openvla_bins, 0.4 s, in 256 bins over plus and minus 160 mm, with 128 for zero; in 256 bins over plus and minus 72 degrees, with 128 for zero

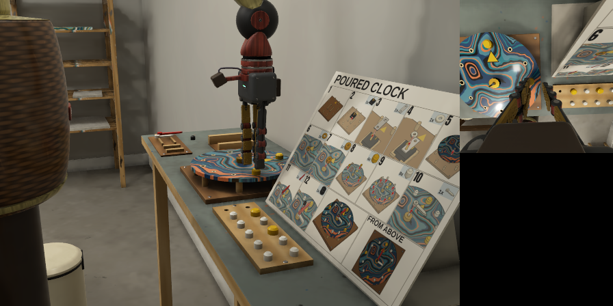R 55 8 1010, 1 96 27, 31 25 -92, 28. Base. Camera 369, -1 -96 -27

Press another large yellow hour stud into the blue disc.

125 154 70 128 128 128 60 128 128 128
